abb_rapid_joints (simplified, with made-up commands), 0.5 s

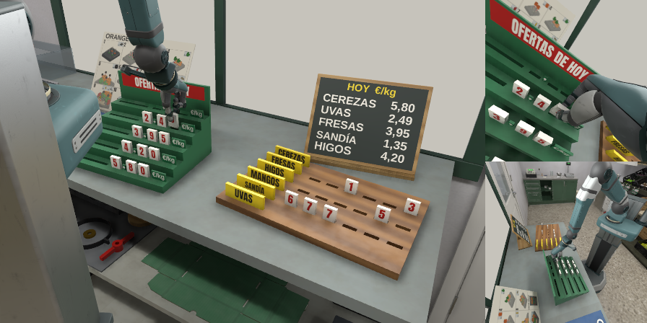R joints 18 47 120 -26 13, 559 -139 145, 9 12 -99, 88 -48 3, 0, tips 15 37 124, 16 57 126, 6 44 67. Torso joints 844. Base. Camera -441 -326 567, 87 -1 -49, 0 -100 2
MoveAbsJ [18.0,47.0,119.6,-25.8,13.2], v10, fine, tool0;
g_MoveTo 0.0;
Set_thumb [15.4,36.8,124.4];
Set_index [15.8,56.9,126.0];
Set_middle [6.2,44.1,66.6];
Set_torso [844.4];
Set_base [0.0,0.0,0.0];

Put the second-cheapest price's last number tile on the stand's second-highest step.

MoveAbsJ [17.9,50.2,119.6,-32.5,12.9], v60, fine, tool0;
Set_thumb [16.0,42.1,123.1];
Set_index [16.7,50.3,124.0];
Set_middle [6.1,44.0,66.3];
Set_base [-0.1,0.0,0.0];
